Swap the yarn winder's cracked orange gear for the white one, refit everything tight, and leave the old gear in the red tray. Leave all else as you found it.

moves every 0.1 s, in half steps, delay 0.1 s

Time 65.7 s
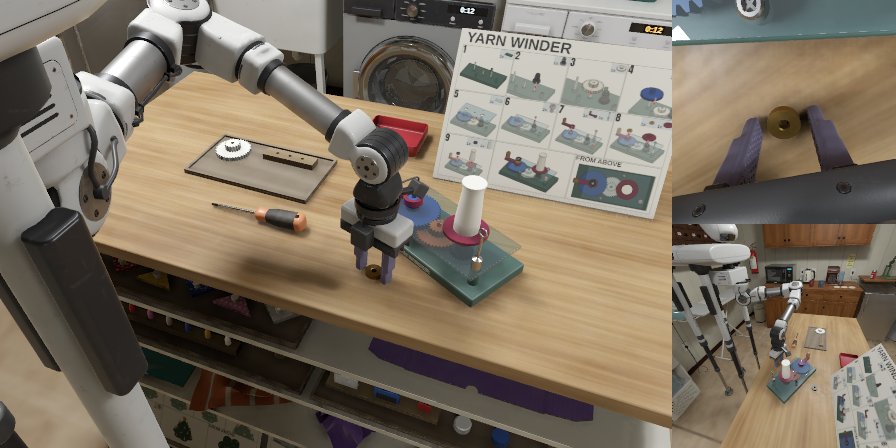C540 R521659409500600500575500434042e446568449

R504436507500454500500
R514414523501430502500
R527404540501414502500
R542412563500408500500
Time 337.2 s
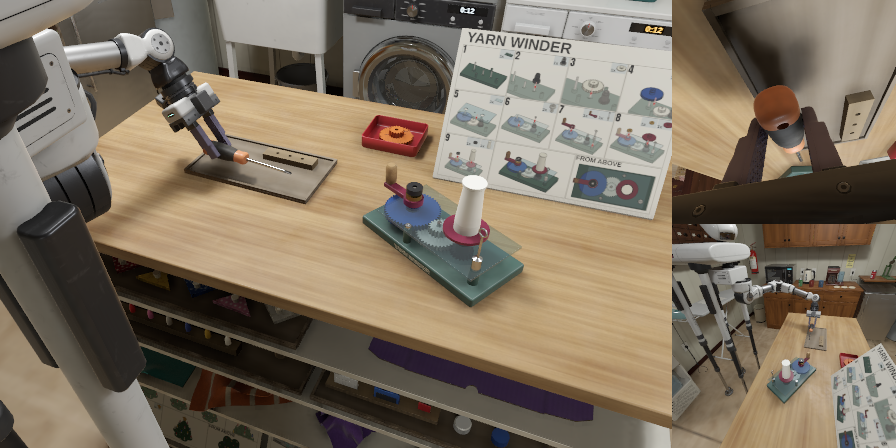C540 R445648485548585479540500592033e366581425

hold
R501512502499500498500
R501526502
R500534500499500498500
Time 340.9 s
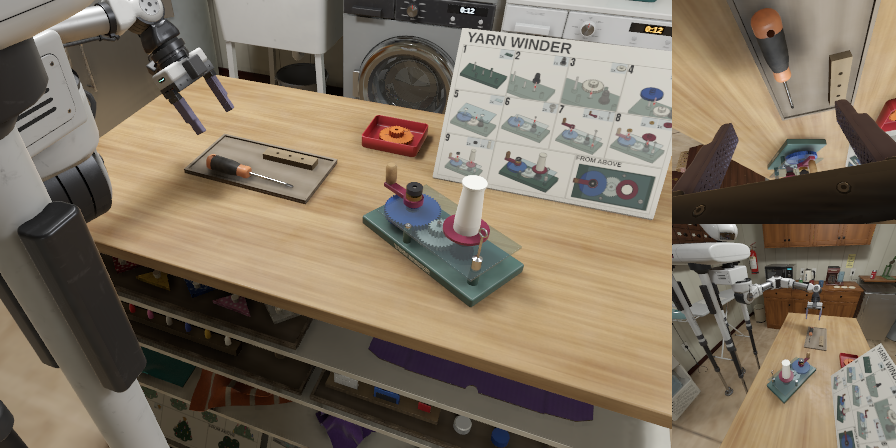C540 R445630485550584478541500591090e365573424

hold
hold
hold
hold
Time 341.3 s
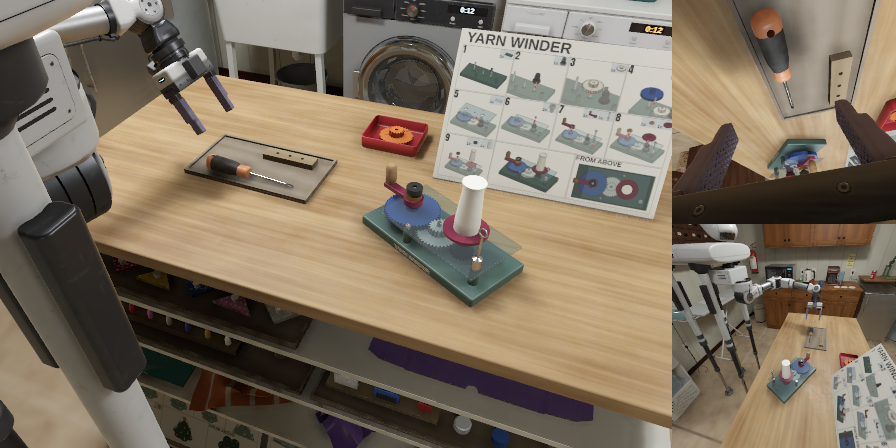C540 R445630485550584478541500591090e365573424

done
